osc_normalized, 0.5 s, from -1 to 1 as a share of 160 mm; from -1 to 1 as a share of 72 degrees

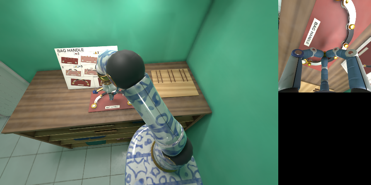R 444 283 67, 0 0 -100, 100 0 0, 8, tips 0 -11 132, 10 6 132, -11 6 132. Base. Head -6 56. Camera 11 144 711, 56 -6 -82, -10 -99 0

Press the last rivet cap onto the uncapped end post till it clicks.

[-0.074, 0.679, -0.044, 0.000, 0.000, 0.000, 1.00, 0.000, 0.000, 0.000, 0.000, 0.000, 0.000, 0.000, 0.000, 0.000, 0.000, 0.000, 0.000, 0.000, 0.000]
